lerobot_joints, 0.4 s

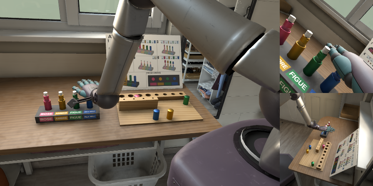R joints -20 67 0 92 25 -46 -10, 680 171 38, 47 0 -88, 88 1 47, 30, tips 56 104 75, 27 143 97, 4 154 102, -17 145 97, -39 123 85. Torso joints 679. Camera -31 339 479, 76 -45 -47, -48 -87 7
{"j1.pos": -19.5, "j2.pos": 66.6, "j3.pos": 0.4, "j4.pos": 92.0, "j5.pos": 24.7, "j6.pos": -45.5, "j7.pos": -10.2, "grip.pos": 31, "thumb_x.pos": 55.5, "thumb_y.pos": 103.6, "thumb_z.pos": 74.5, "index_x.pos": 26.7, "index_y.pos": 143.1, "index_z.pos": 97.0, "middle_x.pos": 4.4, "middle_y.pos": 153.6, "middle_z.pos": 101.9, "ring_x.pos": -17.4, "ring_y.pos": 145.2, "ring_z.pos": 97.4, "little_x.pos": -39.5, "little_y.pos": 123.2, "little_z.pos": 85.0, "t1.pos": 678.7}

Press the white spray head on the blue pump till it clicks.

{"j1.pos": -19.5, "j2.pos": 68.5, "j3.pos": 0.5, "j4.pos": 90.9, "j5.pos": 24.4, "j6.pos": -46.0, "j7.pos": -9.9, "grip.pos": 31, "thumb_x.pos": 55.8, "thumb_y.pos": 104.1, "thumb_z.pos": 74.6, "index_x.pos": 26.7, "index_y.pos": 143.2, "index_z.pos": 96.9, "middle_x.pos": 4.4, "middle_y.pos": 153.9, "middle_z.pos": 101.7, "ring_x.pos": -18.1, "ring_y.pos": 145.3, "ring_z.pos": 97.0, "little_x.pos": -39.4, "little_y.pos": 123.2, "little_z.pos": 85.0, "t1.pos": 678.0}
